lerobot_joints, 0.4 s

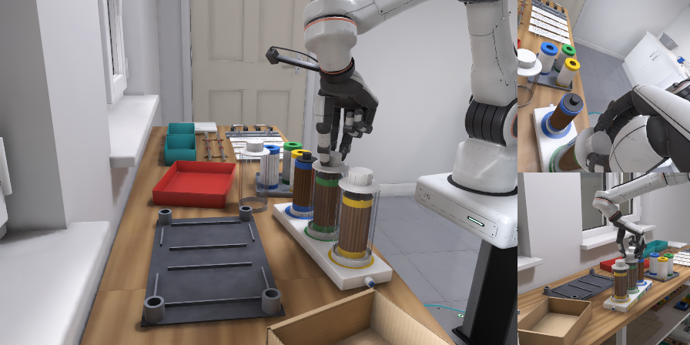R joints -10 22 89 -62 127 107, 529 2 220, 0 1 -100, -77 -64 -1, 33, tips 26 39 176, 35 94 178, 7 92 177, -14 58 81, -31 59 73. Torso joints 468. Base. Camera 1005 759 484, -35 -87 -33, -93 37 3
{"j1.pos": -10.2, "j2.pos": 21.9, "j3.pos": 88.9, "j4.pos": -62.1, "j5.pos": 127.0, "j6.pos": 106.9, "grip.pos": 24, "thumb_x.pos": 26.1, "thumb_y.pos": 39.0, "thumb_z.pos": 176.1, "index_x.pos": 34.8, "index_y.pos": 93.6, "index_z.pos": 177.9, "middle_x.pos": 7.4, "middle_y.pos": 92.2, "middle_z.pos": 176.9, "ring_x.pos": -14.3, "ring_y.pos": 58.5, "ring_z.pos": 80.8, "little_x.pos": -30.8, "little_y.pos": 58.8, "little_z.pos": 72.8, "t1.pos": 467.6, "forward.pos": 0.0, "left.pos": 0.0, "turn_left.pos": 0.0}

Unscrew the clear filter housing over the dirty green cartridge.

{"j1.pos": -16.1, "j2.pos": 9.4, "j3.pos": 106.4, "j4.pos": -64.2, "j5.pos": 99.1, "j6.pos": 92.7, "grip.pos": 13, "thumb_x.pos": 24.8, "thumb_y.pos": 85.0, "thumb_z.pos": 157.2, "index_x.pos": 30.7, "index_y.pos": 68.5, "index_z.pos": 169.7, "middle_x.pos": 7.5, "middle_y.pos": 70.4, "middle_z.pos": 167.5, "ring_x.pos": -15.1, "ring_y.pos": 61.2, "ring_z.pos": 79.5, "little_x.pos": -30.1, "little_y.pos": 58.6, "little_z.pos": 72.5, "t1.pos": 467.0, "forward.pos": 0.0, "left.pos": -0.2, "turn_left.pos": 0.0}
